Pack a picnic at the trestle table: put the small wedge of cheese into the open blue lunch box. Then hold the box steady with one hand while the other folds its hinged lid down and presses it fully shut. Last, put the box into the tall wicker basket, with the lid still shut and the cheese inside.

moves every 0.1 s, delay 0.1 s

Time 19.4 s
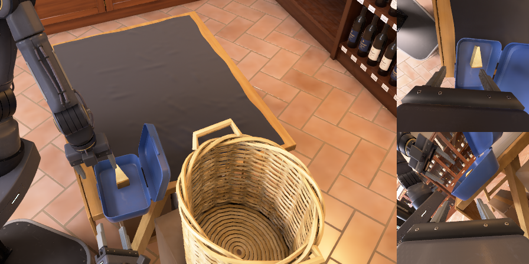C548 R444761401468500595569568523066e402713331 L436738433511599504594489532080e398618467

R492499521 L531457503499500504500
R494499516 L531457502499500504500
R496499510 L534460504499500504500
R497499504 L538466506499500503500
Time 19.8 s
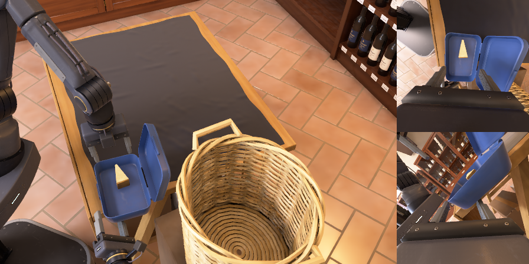C548 R441761409468500595569568523066e403711332 L449720434504600501595496532080e395617472

L544475510499500502500
R499500500 L547486513500500502500
L544495514
L534500511
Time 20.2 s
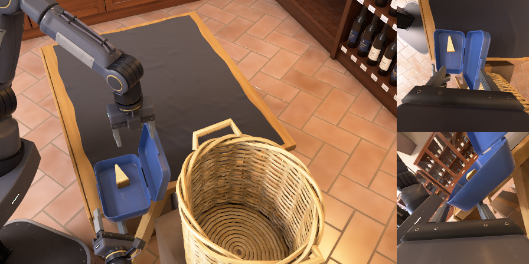C548 R441761411468500595569568523066e403711332 L467709438500600500595500532080e402620471

L522500508500500499500
L509500504
hold
hold
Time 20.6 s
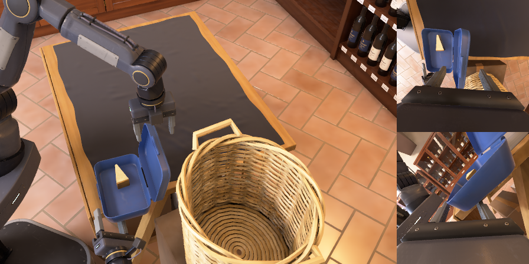C548 R441761411468500595569568523066e403711332 L477710441499600500595501532080e409624469

hold
R499499500500500500468 L499508499
L499519499
L499533500
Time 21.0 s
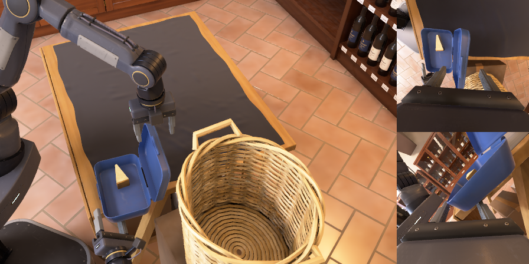C548 R441761411468500595569568523066e403711332 L477710441500600500595500532080e409624469

L497540500
L488540497
L476533492500500499500
L463519487500500498500
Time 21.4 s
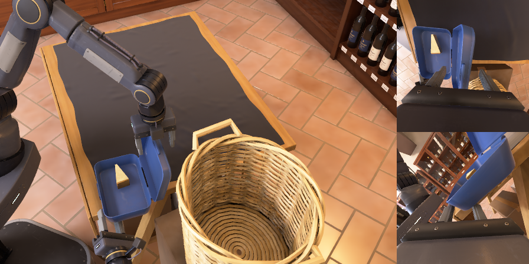C548 R441761411468500595569568523034e403711332 L476726441500600500595500532080e414627468

L455508485501500497500
L454505485501500496500
L457509486502500495500
L464515488503500492500
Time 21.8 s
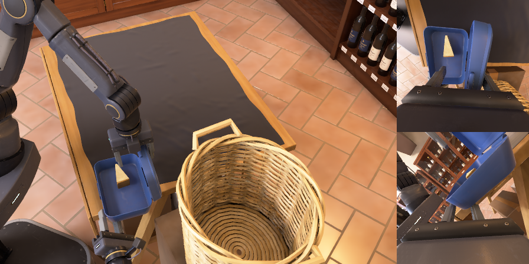C548 R440761411468500595569568523034e403711332 L460732435504600501595496532080e407622467

L471516490504500489500
L475515492504500489500
L476514492503500489500
L479515493502500492500
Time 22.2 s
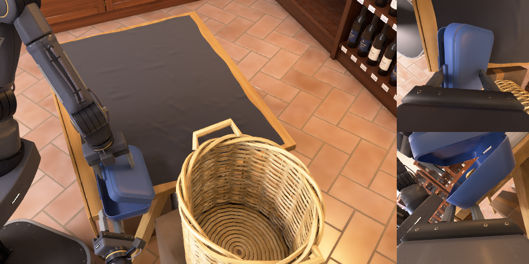C548 R441761411468500595569568523034e403711332 L447738431517598506593482531080e402619462

L482515494501500496500
L487515496
L492513497
L495511499
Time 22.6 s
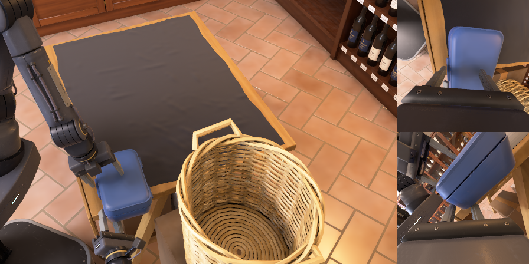C548 R441761411468500595569568523034e403711332 L441744429524597508592474531080e401619452

L496507499
L496505501
hold
L497504501
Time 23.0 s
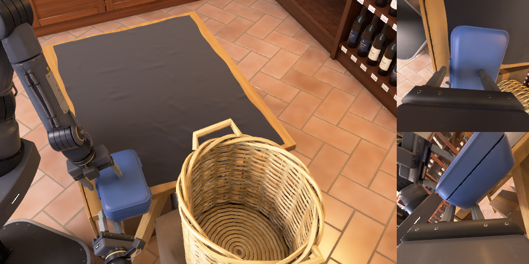C548 R440761411468501595569569523034e403711332 L439747428526596508591473531081e402619448

hold
R500497500
L497504501500500502500
hold
R499497500501500500540
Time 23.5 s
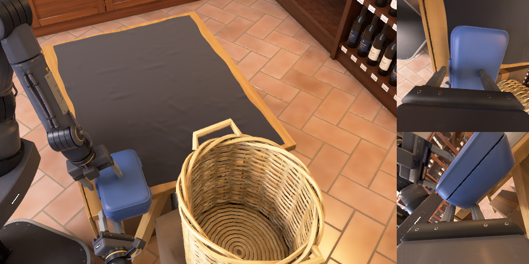C548 R440761411468501595569569523034e403711332 L439747428526596508591473531081e402619448

R499497500501500500540
R499497500501500499540
R500498500501500499540
R500498500501500500540
R499500500501500500540
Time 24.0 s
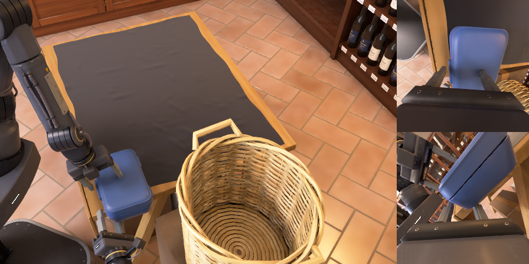C548 R440761411468501595569568523044e403710332 L439747428526596508591473531081e402619447

R498501500501500500540
R498501500500500500529
hold
R499499500
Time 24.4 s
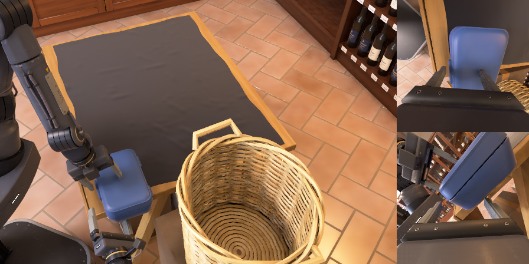C548 R441761411468500595569568524109e403711332 L439747428526596508591473530081e402619447

hold
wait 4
R500498501499500503500
R502496501497500507500
R504493501495499512500
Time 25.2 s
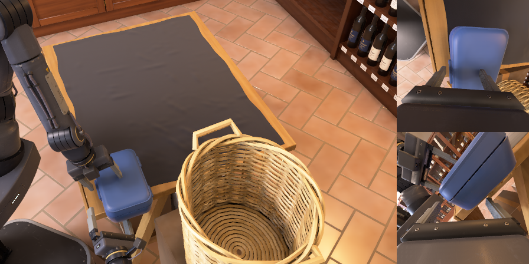C548 R441760411468500595567570523109e403711332 L439747428526596508591473530081e402619448

R505491501494499516500
R505491502494499518500
R507491502494499518500
R508493503494499518500
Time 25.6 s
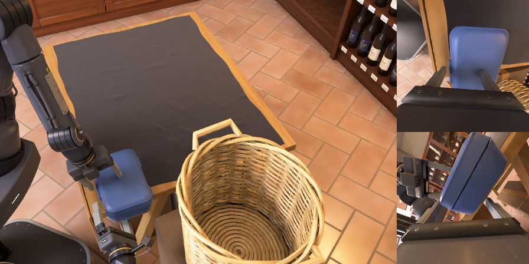C548 R443757411467500594552583518109e405709335 L439747428526596508591473530081e402619448

R510494504494499518500
R512495505494500518500
R514495506493500518500
R513496506493500518500
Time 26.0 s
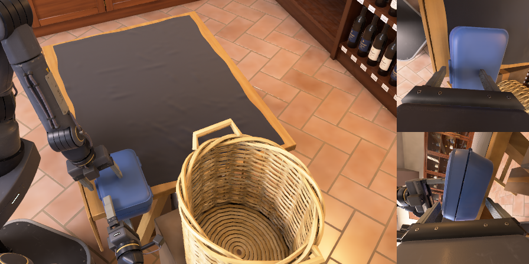C548 R448755413466500594525596509109e406709340 L439747428526596508591473530081e402619448

R513496505494500517500
R510496504495500514500
R507497503496500510500
R504498502498500506500
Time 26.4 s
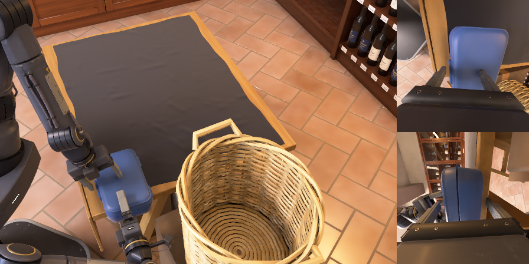C548 R453754415465500594505600502109e407713348 L439747428526596508591473530081e402619448

hold
hold
hold
R499499500500501499460 L497492501500500501530
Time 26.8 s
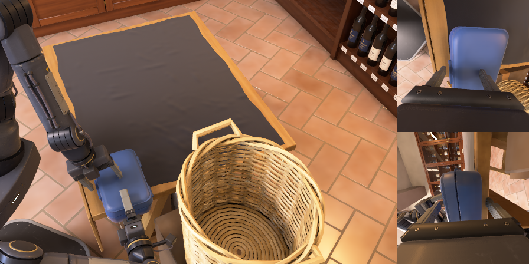C548 R454753415465500594500600500109e407714350 L439747428526596508591473530081e402619448

R499499500500501500460 L497479501499501500500
R498499500500500500460 L497465504498506497500
L497459508497511494500
L496461510496515491500
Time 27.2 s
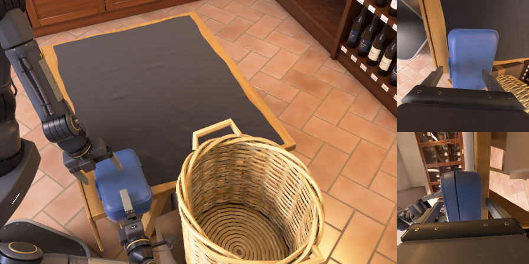C548 R454753415466500594500600500105e407714349 L438737429529596505592471526101e396616457

R499499500500500500460 L496467511495515490500
R499499500500500500460 L496471510495516490500
R499499500500500500490 L496472510496515489500
R499499500500500499490 L496472510496515489500
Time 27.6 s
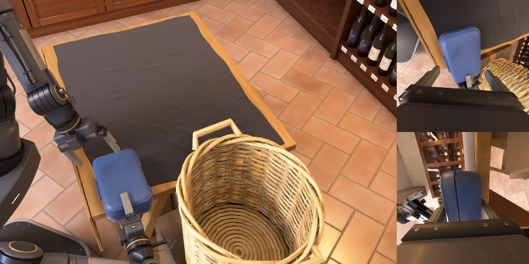C548 R454753415465500594500600500074e407714350 L437724433542590491591459508110e379614477

R499499500500500499490 L496473510496515489500
L497474512495516489500
L497475514496516490500
L498476515496516490500
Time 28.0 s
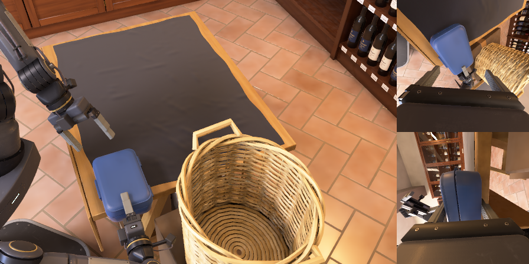C548 R454753415465500594500600500074e407714350 L436713438551582475583445492110e361619495

R499497499 L500478517496516489500
R499488500501501500500 L501482519496516489500
R498476501502501502500 L502484521496516489500
R497466504505502507500 L502487522496516490500
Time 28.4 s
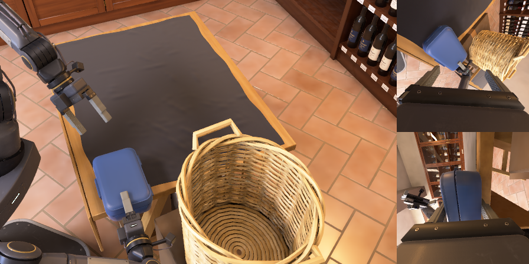C548 R454752415466501594500600499074e407712348 L436706445555573460573434480110e347634514

R496463506508504512500 L504490525496516490500
R496467507511506515500 L506494528496516489500
R496472507511506515500 L507496529496515490500
R496476507511505516500 L507498525497512492500
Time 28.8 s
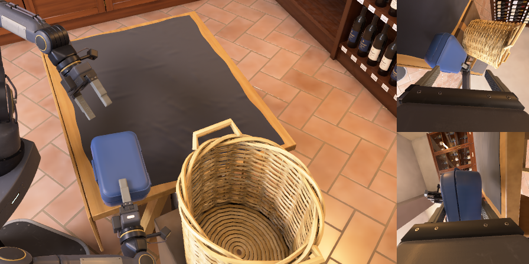C548 R453738418474485595483598511074e407704341 L439702457554560441554422469110e342664532

R496477508510505516500 L505499519498509494500
R496477508511506515500e497497489 L502500510499505496500
R496477507510506514500
R497482506509504512500 L499499500
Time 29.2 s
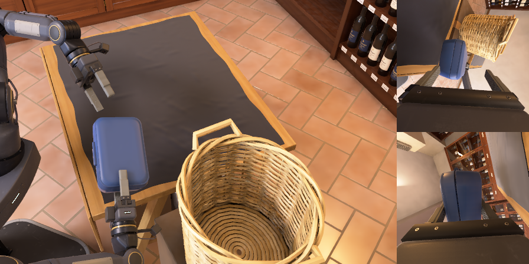C548 R452729422487467594464590526074e406702335 L441702463551554433544417466110e342683537

R498486504507503509500
R498492502504501505500
hold
hold
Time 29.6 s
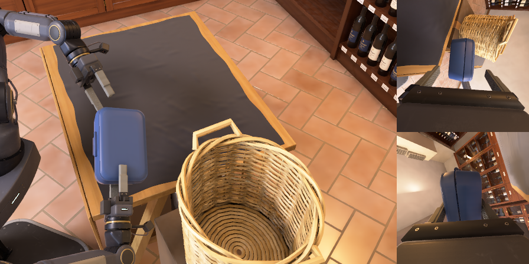C548 R452724423494460591456583534074e405701332 L441702463551555433544417466110e342683537

R498499500502500500500
hold
hold
hold
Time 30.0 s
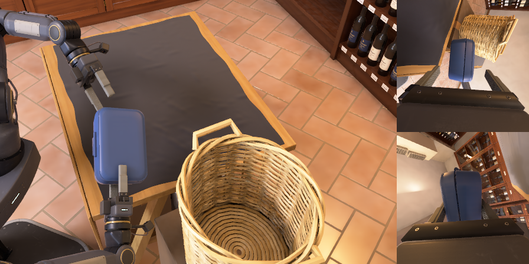C548 R452724423494459591455583534074e405702332 L441702463551555434544417466110e342683537

hold
R499498499
L498500499
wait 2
L498499500
hold
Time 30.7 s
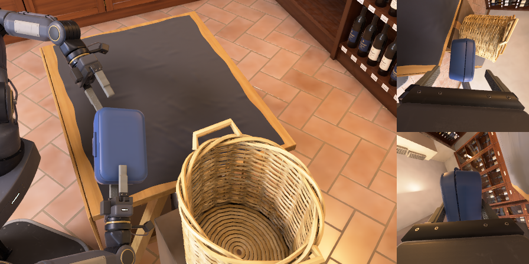C548 R452724423494459591456583534074e405702332 L441702463551555434544417466110e342683537

L500500497
L503503493
L506508488
L509512484501499499500e518492502
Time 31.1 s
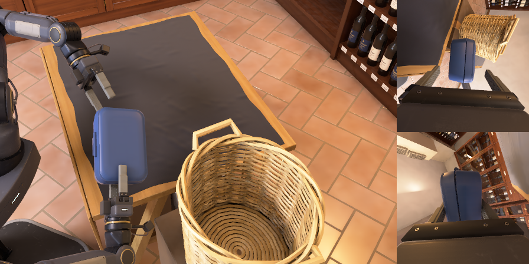C548 R452724423494459591456583534074e405702332 L442703462551555434544417466110e343683537

L511513481
L512514479501498500500
L511513482
L508510486
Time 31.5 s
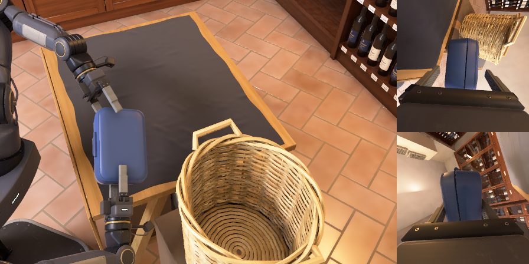C548 R452724423494459591455583534074e405702332 L447709454552555435545417466110e352678538

L504506491
hold
hold
hold
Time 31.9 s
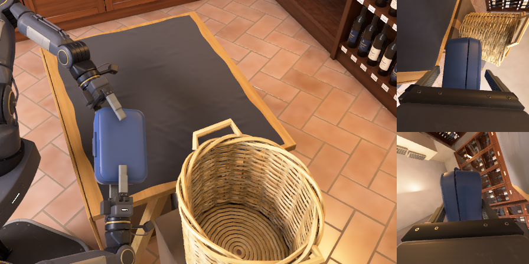C548 R452724423494459591456583534074e405702332 L449711451552555435545417466110e357674538

L499499500500500499460
L499499499500500499460
L499499499500500500460
L499499499500500500460
L499499500500500500460
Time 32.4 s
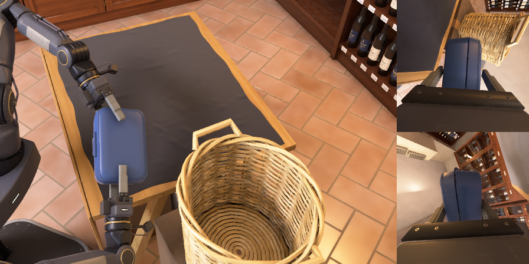C548 R452724423494459591456583534074e405702332 L449711451553555435544417466087e357674538

L498498500500500500460
L499498500500500500490
L499499499500500500490
L499499499500500499490
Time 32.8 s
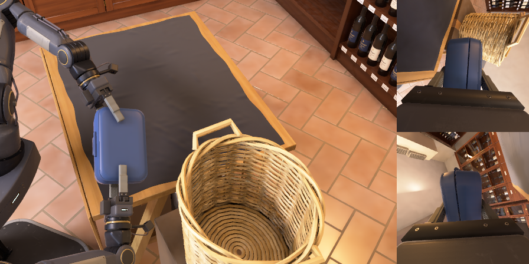C548 R452724423494458591455582535074e405702332 L449711451552555435545417465074e357673538

hold
hold
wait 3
R498499500499500500536
hold
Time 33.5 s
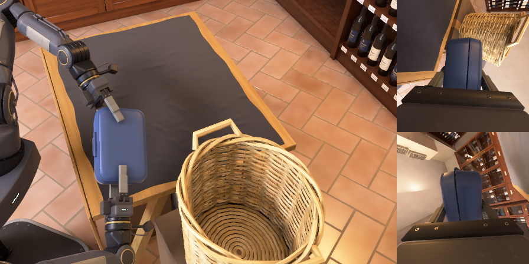C548 R452724423494458591456583535074e405702332 L449711451553555435544417465074e357673538

hold
L499498499500499500500
R499499499
hold
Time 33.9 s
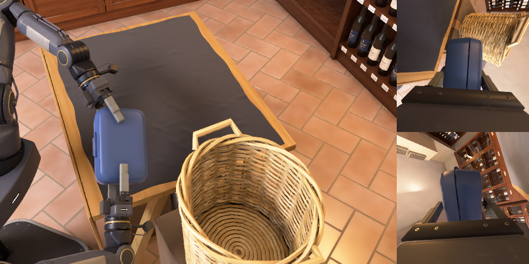C548 R452724423494459591456583534107e404702332 L449711451553556436545418465074e357673538

hold
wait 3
R498501494
R496504484
R495508471 L498494503
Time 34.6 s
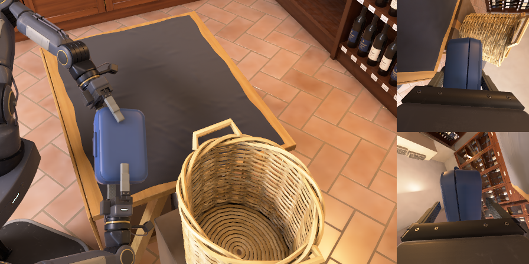C548 R452724423494459591456583534110e404702331 L449711451553556436545418465074e357672538

R493513459 L497485508
R492516451 L499471509501500497500
R491516448 L502458505504501495500
R492513455 L506451495507501492500
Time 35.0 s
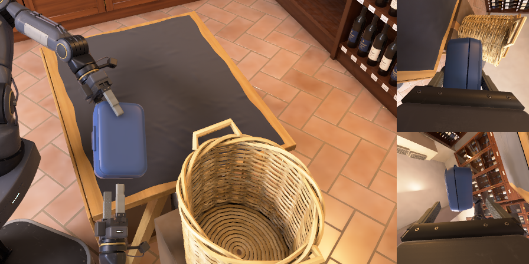C548 R449729407495459591456583534110e400703323 L449706454553556436544417465074e355673538

R493511464 L508449484509501490500
R495507477 L509451477510502489500
L510452473510502488500
L511453473510502488500
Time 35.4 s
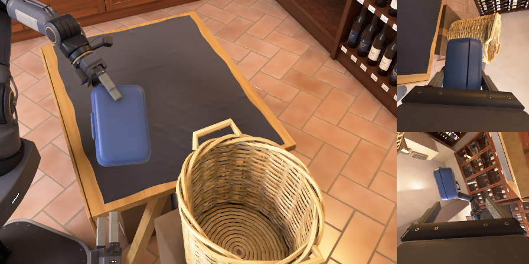C548 R447734393494459591456583534110e396706317 L452689450558557442535418455074e358659533

R499499500 L511452473510502488500e516463478
L512452472510502488500e517465476
L514454472511501487500e516465473
L517457471511501487500e515465468
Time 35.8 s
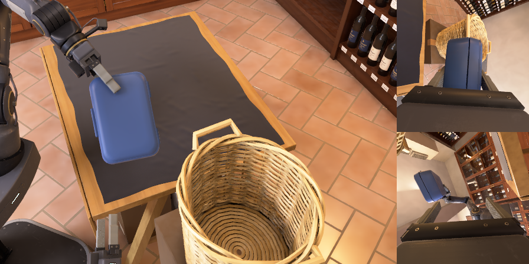C548 R447734392494459591456583534110e396706317 L458667438566556450519423440074e364643523

L521459470512502487500
L525463470512502487500
L529467469512502486500
L534473469512502486500
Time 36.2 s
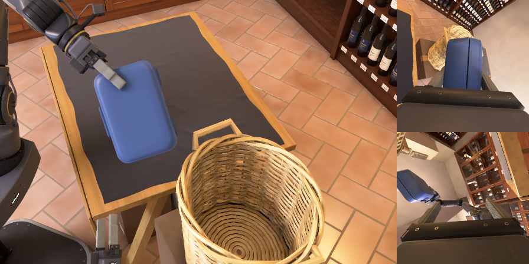C548 R447735392494459591456583534110e396706317 L467651426575552458505433426074e371628508

L538479470512502486500
L542485471512502487500
L545490473512501487500
L542494476510501489500
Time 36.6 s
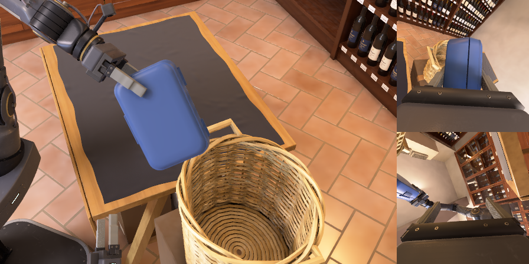C548 R447735392494459591456583534110e396706317 L482643413582544464492447416074e374615485

L533497483507501491500
L521498491504501494500
L509499498502500497500
hold
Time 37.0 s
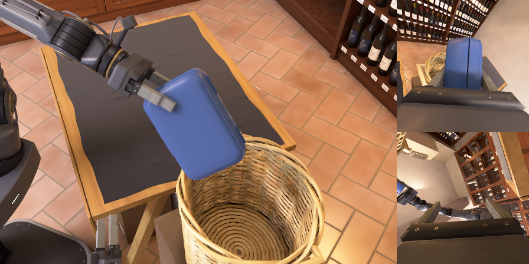C548 R447735392494459591456583534110e396706317 L496641405587538468485458410074e378611464

hold
hold
L499498501499500499500
hold
hold
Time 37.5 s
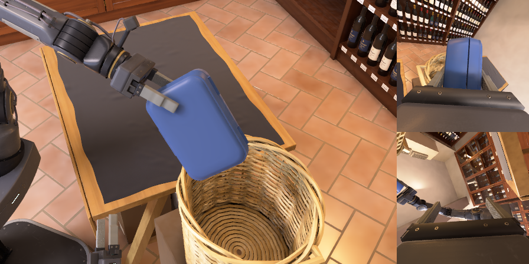C548 R447734392494459591456583534110e396706317 L497642405587538468484459410074e379611463

R499500501
hold
hold
hold
L508501495502500498500
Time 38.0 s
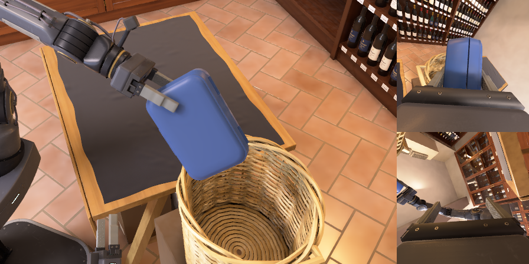C548 R447735392494459591456583534110e396706317 L497641405587538468484459410074e379611463

L518505490504501497500
L531513484507502498500
L537519482509502500500
L538528483509502503500
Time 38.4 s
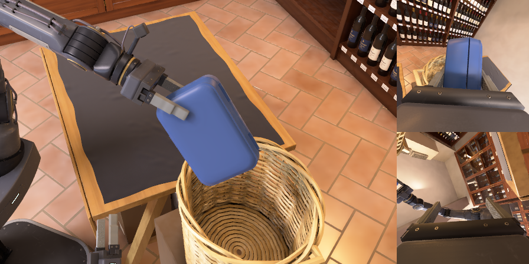C548 R447735392494459591456583534110e396706317 L504644401587538469482465408074e385612457

R499499500 L535535485508503507500
L531540489507503511500
L527543492507502513500e544526483
L524547492506502514500e542529481
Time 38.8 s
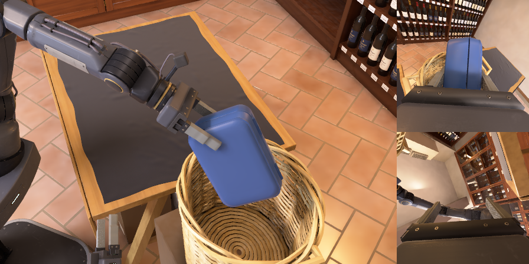C548 R447735392494459591456583534110e396706317 L518656395583548471482474405074e403619448

L522547492506502513500
L519547493505502513500
L516546493504501511500
L512545493504501509500
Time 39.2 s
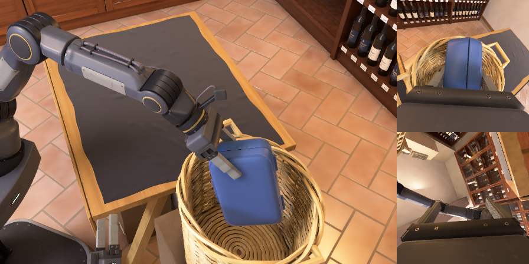C548 R447735392494459591456583534110e396706317 L529676392570567474484479403074e419632441

L509544493504501508500
L507543493503500507500
L506543493502500506500
L504543493502500506500
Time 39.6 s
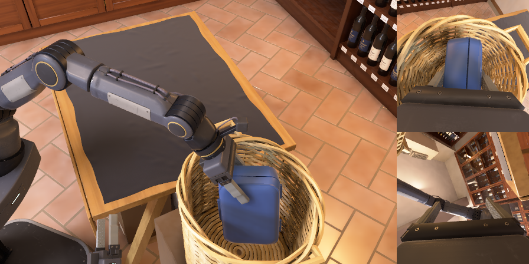C548 R447735392494459591456583534110e396706317 L535698389558578478486483402074e429645435

L504542494502500506500
L504539494502500505500
L503535495502500504500
L501526497
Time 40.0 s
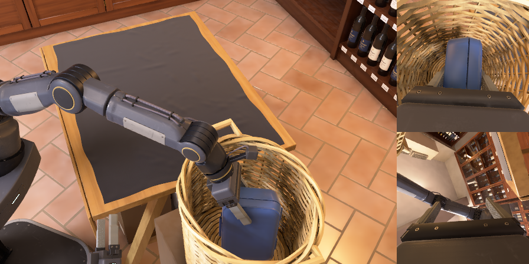C548 R447735392494459591456583534110e396706317 L537716386551584480487485402074e436659431

L499516499
L498509501
L498506501
hold
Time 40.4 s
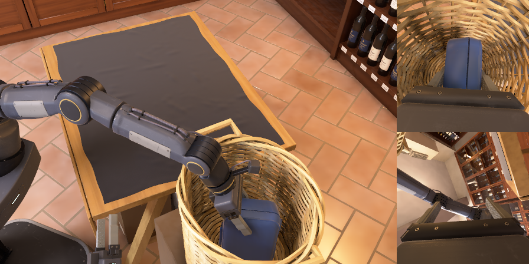C548 R447735392494459591456583534110e396706317 L538724385549585481487486402074e438665429

L498499500500500500500
hold
L498498500
hold
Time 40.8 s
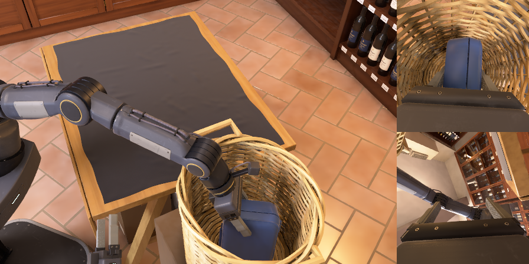C548 R447735392494459591456583534110e396706317 L538726385549585481487486402074e438665429

L498500501
L498502501
hold
hold
L499502501500500500526
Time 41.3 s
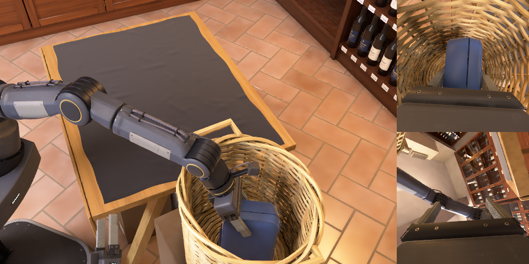C548 R447735392494459591456583534110e396706317 L538726385549585481487486402074e438665429

hold
hold
hold
hold
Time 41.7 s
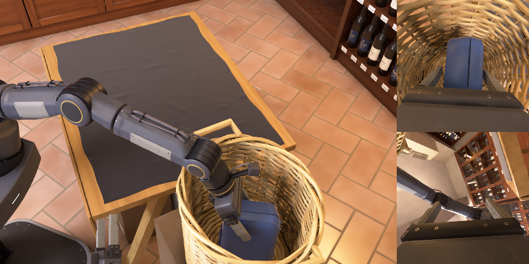C548 R447735392494459591456583534110e396706317 L538727385549585481487486402100e438666429

L498498500
hold
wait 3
L498495501
L497487502
